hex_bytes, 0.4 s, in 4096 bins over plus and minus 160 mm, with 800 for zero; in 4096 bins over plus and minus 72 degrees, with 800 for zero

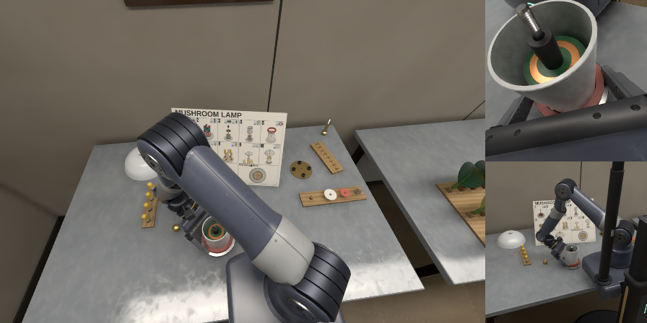R -88 716 227, 67 60 -44, -55 0 -84, 104. Base. Head -7 53. Camera 750, 0 80 60, 100 0 0

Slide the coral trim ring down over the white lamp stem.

80D8017C17FF7FA7FC000800800800800800
